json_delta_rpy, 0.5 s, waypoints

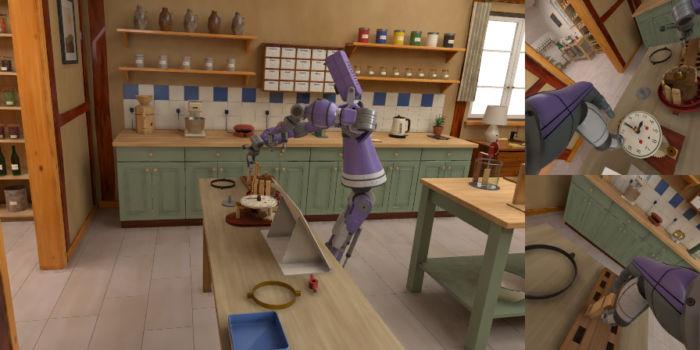R 604 -158 118, 0 0 -100, 40 -92 0, 23, tips 15 21 124, 15 73 125, 7 43 74, -10 40 66. L 374 400 373, 0 0 -100, -96 26 0, 21, tips 15 -22 124, 15 -72 125, 6 -43 74, -10 -40 66. Base. Camera 167 2263 779, 14 -95 -27, -99 -16 5

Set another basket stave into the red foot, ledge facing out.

{"right": {"position": {"x": 0.1, "y": -0.2, "z": 0.1}, "grip": 0.13, "thumb": {"thumb_x": 0.1, "thumb_y": 6.7, "thumb_z": 0.0}, "index": {"index_x": 0.1, "index_y": -8.9, "index_z": 0.1}, "middle": {"middle_x": 0.0, "middle_y": 0.1, "middle_z": 0.2}, "ring": {"ring_x": 0.0, "ring_y": 0.0, "ring_z": 0.1}}, "left": {"position": {"x": 0.0, "y": -0.7, "z": -0.8}, "thumb": {"thumb_x": 0.1, "thumb_y": 0.5, "thumb_z": 0.0}, "index": {"index_x": -0.1, "index_y": 0.2, "index_z": -0.1}, "middle": {"middle_x": -0.1, "middle_y": -0.2, "middle_z": 0.3}, "ring": {"ring_x": 0.0, "ring_y": -0.1, "ring_z": -0.6}}, "base": {"forward": -0.3, "left": 0.6, "turn_left": 0.0}}
